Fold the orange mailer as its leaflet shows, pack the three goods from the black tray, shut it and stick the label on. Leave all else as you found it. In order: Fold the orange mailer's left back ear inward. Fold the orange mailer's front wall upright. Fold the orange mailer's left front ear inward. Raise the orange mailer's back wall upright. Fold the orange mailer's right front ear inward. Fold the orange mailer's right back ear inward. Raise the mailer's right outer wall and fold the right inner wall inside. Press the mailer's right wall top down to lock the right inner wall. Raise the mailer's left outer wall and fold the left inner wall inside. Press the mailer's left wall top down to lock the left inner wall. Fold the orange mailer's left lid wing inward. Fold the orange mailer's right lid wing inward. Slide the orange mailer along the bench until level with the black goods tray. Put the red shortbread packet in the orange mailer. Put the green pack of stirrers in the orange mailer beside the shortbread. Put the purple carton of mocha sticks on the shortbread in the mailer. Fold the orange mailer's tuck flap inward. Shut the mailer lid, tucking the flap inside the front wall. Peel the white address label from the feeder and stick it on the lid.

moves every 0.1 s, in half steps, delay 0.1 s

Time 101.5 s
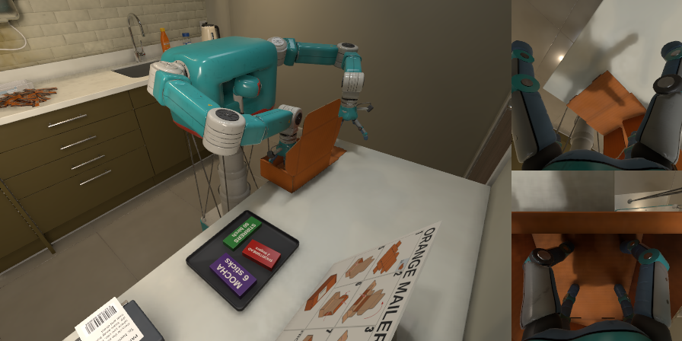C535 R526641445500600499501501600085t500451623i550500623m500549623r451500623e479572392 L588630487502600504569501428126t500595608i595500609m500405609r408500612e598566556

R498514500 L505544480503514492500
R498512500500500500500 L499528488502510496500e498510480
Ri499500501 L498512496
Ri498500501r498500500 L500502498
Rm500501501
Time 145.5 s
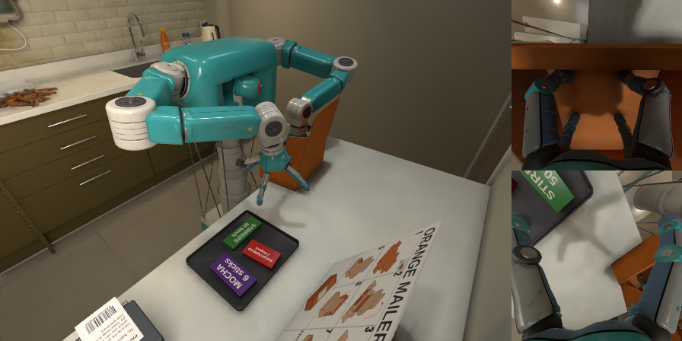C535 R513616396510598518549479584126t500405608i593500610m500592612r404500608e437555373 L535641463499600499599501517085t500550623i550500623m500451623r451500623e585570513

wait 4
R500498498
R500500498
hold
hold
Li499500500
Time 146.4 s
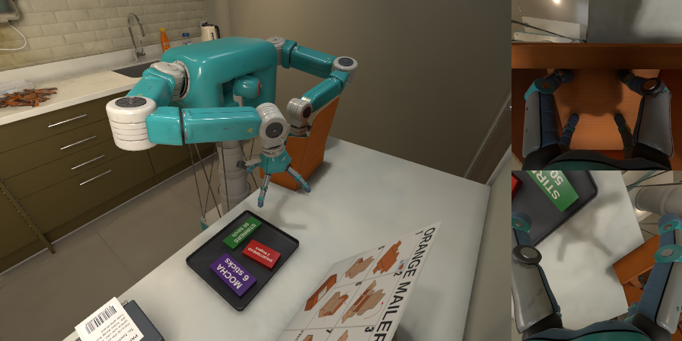C535 R513616396511598518549479585126t500405608i593500610m500592612r404500608e437556373 L535641463499600499599501517087t500550623i550500623m500450623r451500623e585570513

hold
R499498492498504502500t500506505i491500506m500506494r509500506 L498508500498500494500m500493501r497500501
R496498480498510502500t500510508i488500509m500502498r513500509 L497492490497498490500
R489498457498520504500i488500508m500501498r512500508 L496480472493498485500
R479498432495534508500t500513509i488500508m500501498r510500507 L497476454488500479500m500497500r501500500
R474500418493542510500t500514508i486500506m500502497r513500507 L504482448486500479500m500504499
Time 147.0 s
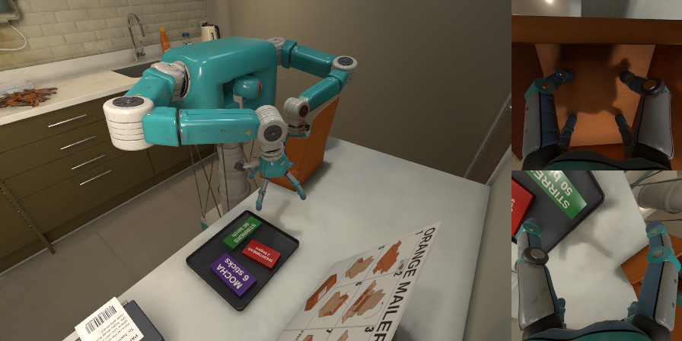C535 R511616386509599514562483576126t500416617i581500619m500591613r417500617e434555372 L535638457509599494598493517093t500550623i549500623m500443624r448500624e582568508

R473504410493546510500t500513506i487500504m500512489r513500506 L510488453487500481500i501500500m500506499r502500499
R475510408493548510500t500510503i488500502m500514486r512500504 L513492463491500487500m500506500
R475514408491548511500t500506501i487500500r510500501 L514496475494498494500m500503500r501500500
R474524414491548511500i487500500r513500500e504502500 L517498481498496498500
R478536424491546509500t500502500i488500500r512500500e508506501 L524498480500496500500
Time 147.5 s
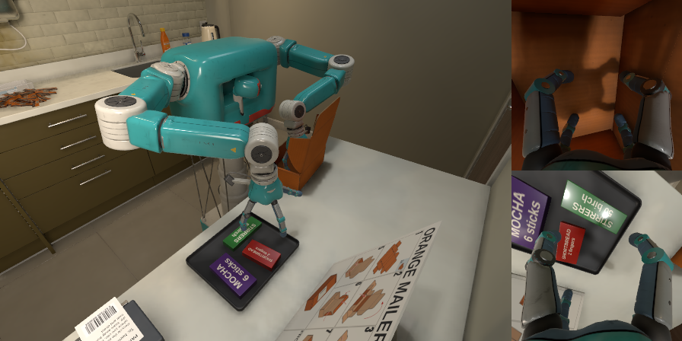C535 R504620361504600504591495542126t500432623i559500623m500602602r436500623e432555372 L539637447519597487597484519087t500549623i550500623m500450623r451500623e579566504

R484540445493538508500i494500500r512500500 L528498474500494500500
R492536471496526506500t500502500i494500500r505500500 L532498470500494500500
R497522492498516504500t500503500r505500500 L537496467500494500500
R498508500t500508500r504500500 L537496465500492500500
Rt500509500 L537496463500492500500
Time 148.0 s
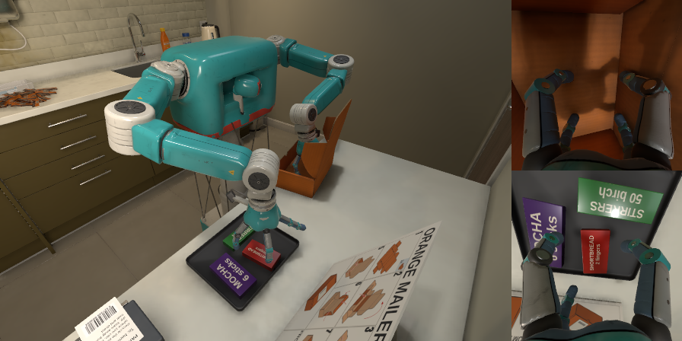C535 R502628353499600500598501521126t500437623i551500623m500603601r448500623e434558372 L548637438519598489595484525086t500549623i550500623m500450623r451500623e578566503

Rt500507500 L537498463500492500500
Rt500505500 L539498463498492500500
Rt500504500 L537498463498492500500
Rt500503500 L537496465500492500500
Rt500503500 L532496468500492500500
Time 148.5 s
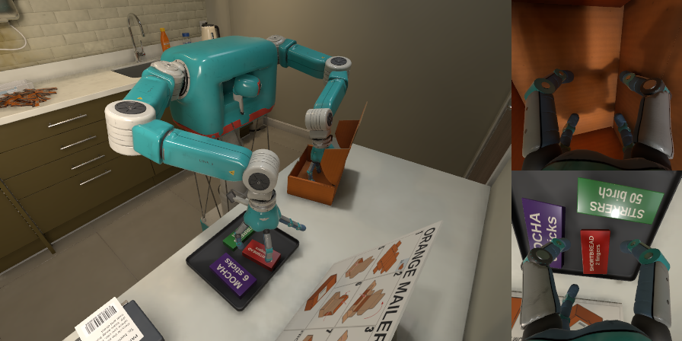C535 R502628353499600500598501521126t500446623i550500623m500603601r450500623e435558373 L559637428520598490593484532086t500549623i550500623m500450623r451500623e574567499

Rt500503500 L528496474498494500500
L522498480498496500500
Rt500502500 L513498485
Rt500497501i489500500m500495506r512500500 L507498490500498498500
Rt500493500i499500500m500498502r501500500 L498490498
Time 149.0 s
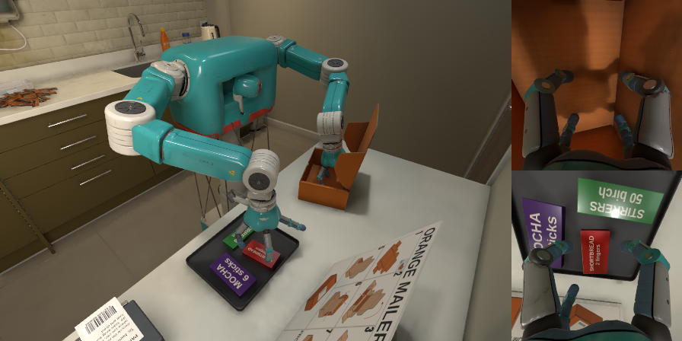C535 R502628353499600500598501521126t500449624i548500623m500602602r452500623e434558372 L564637422520597491592484536086t500549623i550500623m500450623r451500623e571568496

Rt500501500i502500500m500490508r498500500 L485480507
Rm500493505 L475456514500500502500
Rm500496503 L469426518502500504500
Rm500500499 L466410526502500504500
Rt500496500m500502497 L459414535502500504500
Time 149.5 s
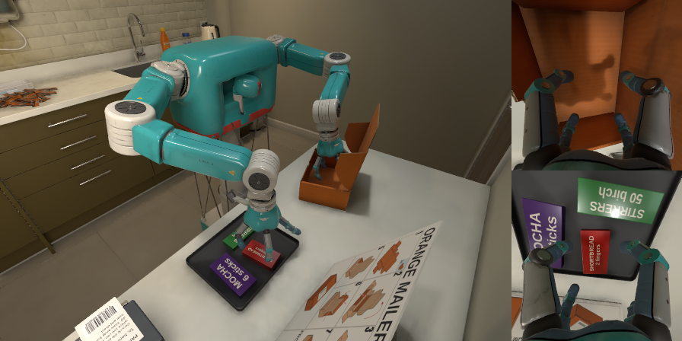C535 R502628353499600500598501521126t500449623i550500623m500590614r450500623e434558372 L558623426519598491592486536086t500549623i550500623m500450623r451500623e574560498

Rm500515486 L458430551502500504500
L459452569502500504500
Rt500499500 L474474584504500504500
L499488592504500504500
L519496596502498504500e553490574
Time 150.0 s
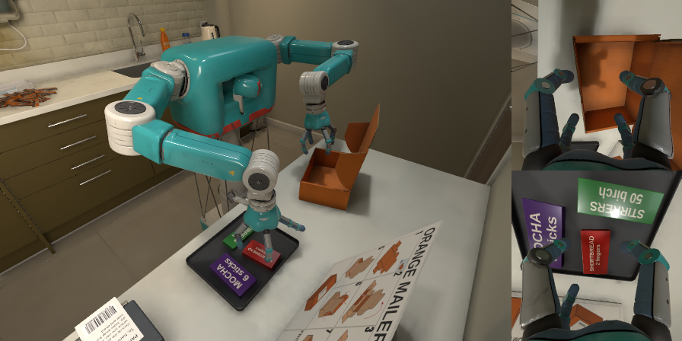C535 R502628353499600500598501521126t500445624i550500623m500602602r450500623e435558373 L551612445515599493593488536086t500549623i550500623m500450623r451500623e584553509

Rt500507500i484500499m500493507r516500499 L531500599502498504500
Rt500520499i467500493m500481516r533500493 L537502595504500504500
Rt500530495i457500484m500469521r544500484 L539504591504502504500
Rt500492499i515500501m500503496r485500501 L541502589504500504500
Rt500481501m500510491 L542502585502500504500
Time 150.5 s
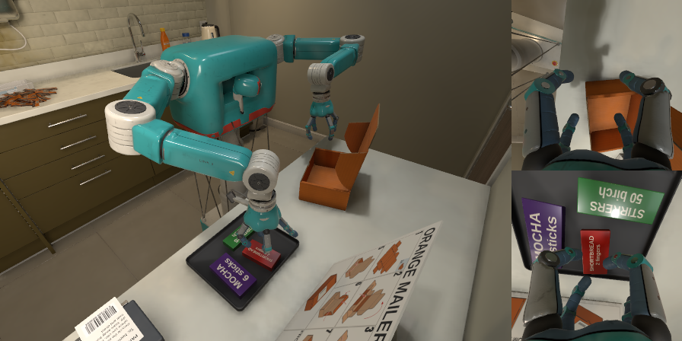C535 R502628353499600500598501521100t500466622i519500617m500579621r482500617e435557373 L561613471511599495593491536086t500549623i550500623m500450623r451500623e596552534

Rt500482501m500509492 L535500569502500504500
Rt500496500m500507493 L523500546
Rt500502500i505500500m500501497 L510500525
Rm500494503 L503498508
Rm500490506
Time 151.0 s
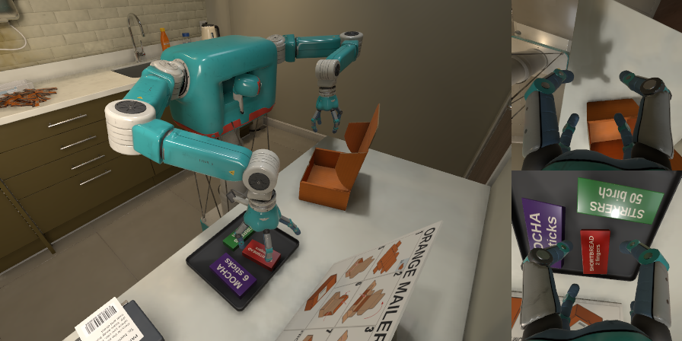C535 R502628353499600500598501521125t500450623i550500623m500588613r450500623e435557373 L567614482509599495593493536086t500549623i550500623m500450623r451500623e598552547

Rt500499500m500488508
Rt500498500m500488507
Rt500497500m500489505
Rm500489503
R498496502t500499500m500490501
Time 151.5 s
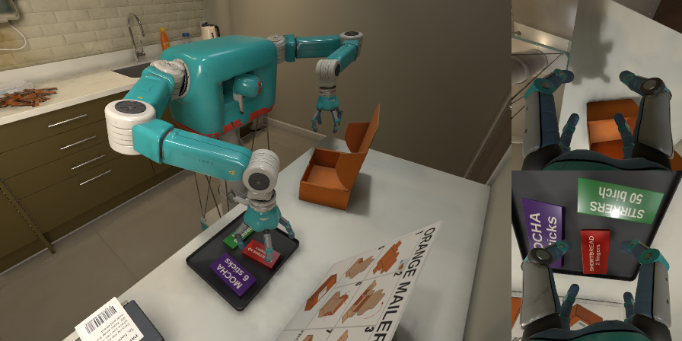C535 R502628353499600500598501521110t500447623i550500623m500571623r450500623e435557373 L567614482509599496593493536086t500549623i550500623m500450623r451500623e598552547

R498494502t500496500m500487501
Rt500496500m500488500
Rm500488500
Rt500505500i493500500m500494501r507500500
Rt500520499i475500496m500477500r526500496
